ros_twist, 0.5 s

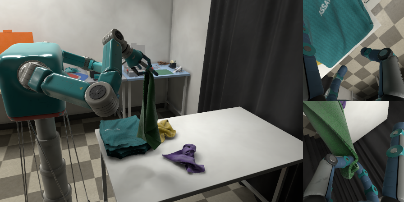R 499 -273 1346, 74 4 -67, 66 15 74, 2, tips 0 -8 120, 85 0 117, 0 7 119, -76 0 122. L 396 166 1028, 0 -1 -100, -100 -3 0, 40, tips 0 27 123, 95 0 110, 0 -26 123, -94 0 111. Base. Camera 168 -1213 1615, 32 86 -39, 94 -34 3

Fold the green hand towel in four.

right_twist: {linear: {x: 0.021, y: 0.100, z: 0.134}, angular: {x: 0.12, y: -0.29, z: -0.10}}
right_gripper: {position: 0.000}
right_thumb: {thumb_x: 0.000, thumb_y: 0.000, thumb_z: 0.000}
right_index: {index_x: 0.000, index_y: 0.000, index_z: 0.000}
right_middle: {middle_x: 0.000, middle_y: 0.000, middle_z: 0.000}
right_ring: {ring_x: 0.000, ring_y: 0.000, ring_z: 0.000}
left_twist: {linear: {x: 0.000, y: 0.000, z: 0.000}, angular: {x: 0.00, y: 0.00, z: 0.00}}
left_gripper: {position: 0.040}
left_thumb: {thumb_x: 0.000, thumb_y: 0.000, thumb_z: 0.000}
left_index: {index_x: 0.000, index_y: 0.000, index_z: 0.000}
left_middle: {middle_x: 0.000, middle_y: 0.000, middle_z: 0.000}
left_ring: {ring_x: 0.000, ring_y: 0.000, ring_z: 0.000}
cmd_vel: {linear: {x: 0.000, y: 0.000}, angular: {z: 0.000}}
